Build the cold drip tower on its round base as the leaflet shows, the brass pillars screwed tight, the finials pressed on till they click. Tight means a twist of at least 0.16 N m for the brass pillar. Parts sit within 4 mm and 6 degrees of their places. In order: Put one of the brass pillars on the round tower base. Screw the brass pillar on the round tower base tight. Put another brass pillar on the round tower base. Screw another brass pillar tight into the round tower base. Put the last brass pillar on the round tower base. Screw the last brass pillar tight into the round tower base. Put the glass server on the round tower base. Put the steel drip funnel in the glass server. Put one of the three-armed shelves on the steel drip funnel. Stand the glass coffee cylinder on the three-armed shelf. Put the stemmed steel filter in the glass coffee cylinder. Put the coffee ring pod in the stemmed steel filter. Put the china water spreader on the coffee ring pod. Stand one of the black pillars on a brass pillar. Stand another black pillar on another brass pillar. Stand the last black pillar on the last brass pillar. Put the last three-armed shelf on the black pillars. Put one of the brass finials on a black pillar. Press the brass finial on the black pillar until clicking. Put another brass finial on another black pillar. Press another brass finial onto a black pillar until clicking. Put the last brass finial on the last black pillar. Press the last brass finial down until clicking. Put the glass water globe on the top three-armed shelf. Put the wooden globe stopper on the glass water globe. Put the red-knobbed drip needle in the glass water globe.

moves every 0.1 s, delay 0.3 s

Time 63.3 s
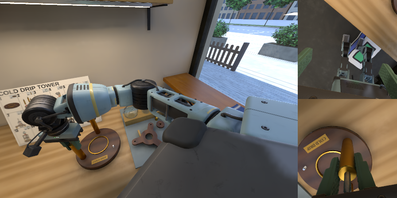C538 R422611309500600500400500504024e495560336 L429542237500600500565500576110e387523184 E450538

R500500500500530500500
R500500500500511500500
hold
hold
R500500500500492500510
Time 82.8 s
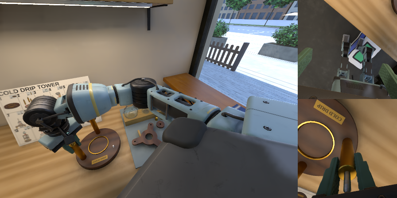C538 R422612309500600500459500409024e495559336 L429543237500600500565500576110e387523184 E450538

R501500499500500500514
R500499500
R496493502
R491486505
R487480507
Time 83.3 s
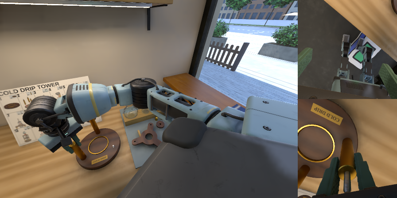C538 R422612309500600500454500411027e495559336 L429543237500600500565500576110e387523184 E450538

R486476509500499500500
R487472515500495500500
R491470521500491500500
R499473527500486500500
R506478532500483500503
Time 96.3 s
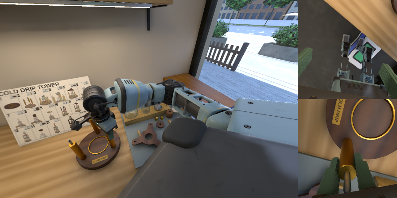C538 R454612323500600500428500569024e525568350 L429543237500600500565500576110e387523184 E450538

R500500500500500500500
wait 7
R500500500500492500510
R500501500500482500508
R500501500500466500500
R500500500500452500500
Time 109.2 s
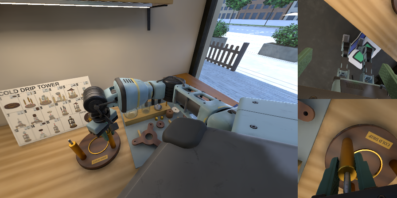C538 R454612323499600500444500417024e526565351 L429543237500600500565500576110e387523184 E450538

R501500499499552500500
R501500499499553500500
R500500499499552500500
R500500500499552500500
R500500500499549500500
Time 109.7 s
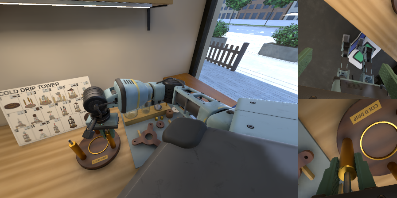C538 R454613323500600500400500502024e526567351 L429543237500600500565500576110e387523184 E450538

R500500500500530500500
R500500500500510500500
hold
hold
R500500500500492500510
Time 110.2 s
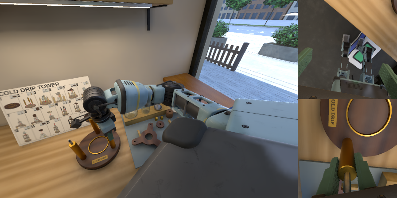C538 R454613323500600500436500577024e525570350 L429543237500600500565500576110e387523184 E450538

R500500500499482500508
R500500500499466500500
R500500500500453500500e501492502
R500499500500447501500
R500499500500445501500
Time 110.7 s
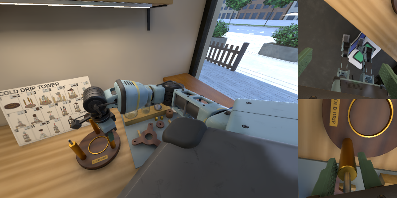C538 R454613323500600499427500569032e525570350 L429543237500600500565500576110e387523184 E450538

R500501499500445500500
R500500500500445500500
R500500500500445500500
R500500500500445501500
R500500500500445501500e500493502
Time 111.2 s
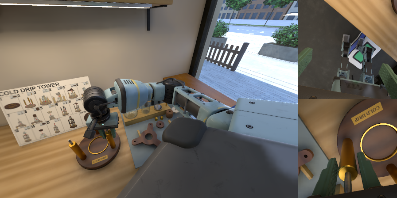C538 R454613323500600499402500478032e525567351 L429543237500600500565500576110e387523184 E450538

R500500500500445500500
R500499500500446500500
R500499500500445500500
R500500500500445500500
R500500500500445500500
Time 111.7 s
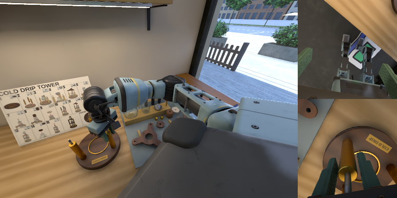C538 R454612323500600499471499404032e526563352 L429543237500600500565500576110e387523184 E450538

R500500500500446501500e501494501
R500500500500446501500
R500500500500445500500
R500501500500445500500
R500500500500445500500
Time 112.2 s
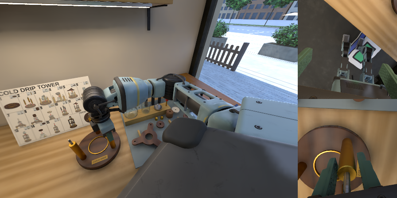C538 R454612323500600500568500427032e526561352 L429543237500600500565500576110e387523184 E450538

R500500500500445500500
R500500500500445500500
R500500500500446500500e500494501
R500500500500445500500
R500499500500445500500
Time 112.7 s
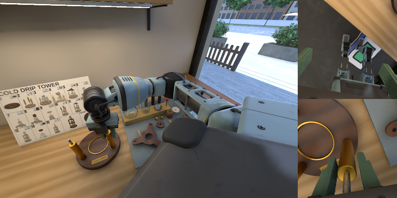C538 R454612323499600500597501523032e526560352 L429543237500600500565500576110e387523184 E450538

R500500500500446500500
R500500500500448500500
R500500500500461500500
R500500500500477500484
R500500500500496500500
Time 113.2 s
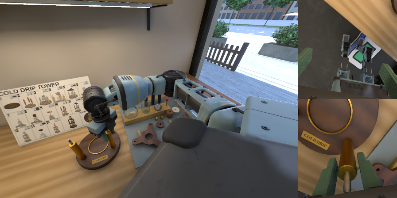C538 R454612323500600499530501596032e526558353 L429543237500600500565500576110e387523184 E450538

R500500500500513500500
R500500500500532500500e500498500
R500500500500546500500
R500500500500551500500
R500500500500552500500
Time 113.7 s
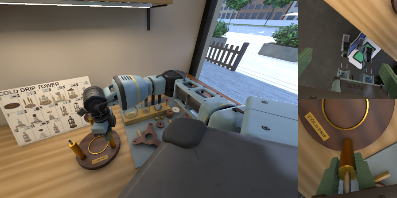C538 R454612323500600499500501600024e526558352 L429543237500600500565500576110e387523184 E450538

R500500500500552500500
R500500500500552499500
R500500500500552499500
R500500500500552500500
R500500500500553500500e500500500
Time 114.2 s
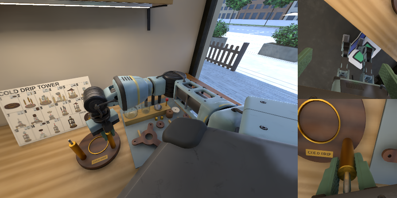C538 R454613323499600499581501559024e526559352 L429543237500600500565500576110e387523184 E450538

R501500500500552500500
R501500500500552500500
R501500500500552499500
R501500500499552500500
R501500500499552500500
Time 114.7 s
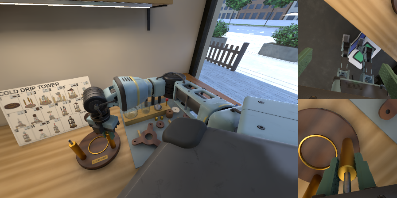C538 R454613323499600500593501464024e526560352 L429543237500600500565500576110e387523184 E450538

R501500500500552499500
R501500500500553499500e500501500
R501500500499553500500
R501500500499552500500
R501500500499552500500
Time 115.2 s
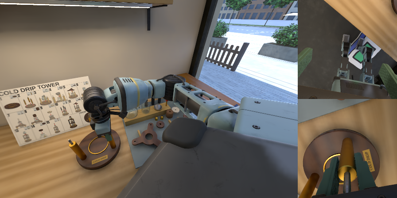C538 R453613323499600500520500402024e526563352 L429543237500600500565500576110e387523184 E450538

R501500500499552500500
R501500499499552500500
R501500499499552500500
R501500499499552500500
R501500499499552500500e499502499
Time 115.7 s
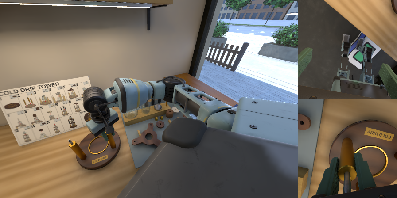C538 R454613323499600500429500430024e526565351 L429543237500600500565500576110e387523184 E450538

R501500499499552500500
R500500499499552500500
R500500499499552500500
R500500500499549500500
R500500500500530500500
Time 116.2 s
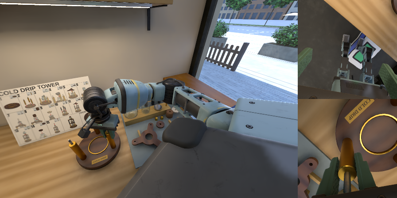C538 R454613323500600500402500522024e526567351 L429543237500600500565500576110e387523184 E450538

R500500500500510500500
hold
hold
R500500500500493500510
R500500500500482500508
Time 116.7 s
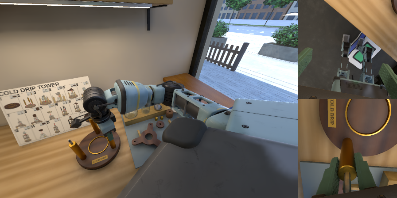C538 R454613323500600500437500577024e525570350 L429543237500600500565500576110e387523184 E450538

R500500500500467500500
R500500500499454500500
R500500500499448500500e501492502
R500500500500447501500
R500500500500447501500
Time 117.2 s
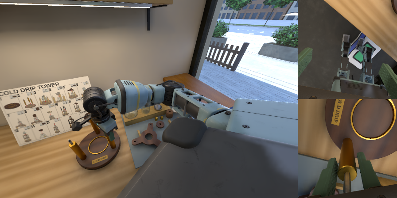C538 R454613323500600500418500557032e525569350 L429543237500600500565500576110e387523184 E450538

R500500499500447500500
R500499500500447500500
R500500500500447500500
R500500500500447500500
R500500500500447501500e500493502
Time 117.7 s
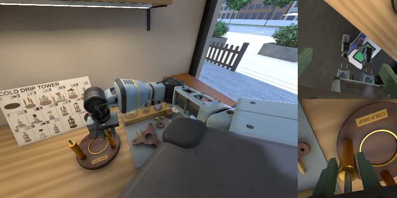C538 R454613323500600499408500462032e526566351 L429543237500600500565500576110e387523184 E450538

R500500500500447501500
R500500500500448500500
R500499500500447500500
R500500500500447500500
R500500500500447500500
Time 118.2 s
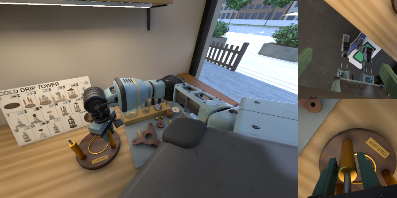C538 R454613323500600500484499401032e526563352 L429543237500600500565500576110e387523184 E450538

R500500500500447500500
R500500500500448500500e501494501
R500500500500447500500
R500500500500447500500
R500501500499447500500
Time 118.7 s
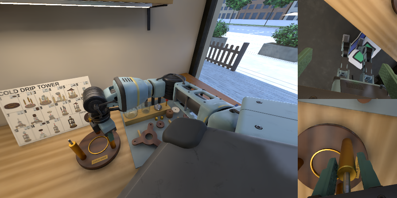C538 R454612323500600500575500434032e526562352 L429543237500600500565500576110e387523184 E450538

R500500500499447500500
R500500500500447500500
R500500500500447500500e500494501
R500500500500450500500
R500499501500462501500
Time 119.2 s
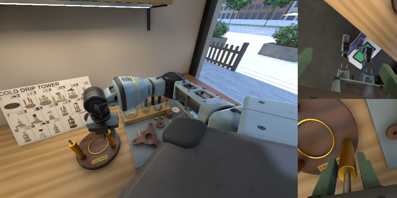C538 R454613323500600499596500529032e526560352 L429543237500600500565500576110e387523184 E450538

R500500500500477500485
R500500500500496500500
R500500500500514500500
R500500500500533500500
R500500500500548500500
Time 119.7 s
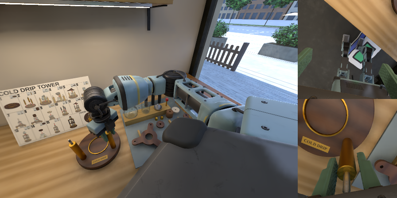C538 R454613323500600499548501588032e526558352 L429543237500600500565500576110e387523184 E450538

R500500500500554500500
R500500500500554500504
R500500500500554500500e500500500
R500500500500555500500
R501500500500555499500
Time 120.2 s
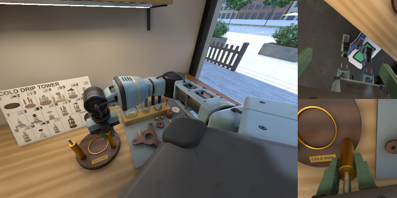C538 R454613323500600499592501540024e526560352 L429543237500600500565500576110e387523184 E450538

R501500500500554499500
R501500500500554500500
R501500500500555500500
R501500500500555500500
R501500500500554500500e500501500
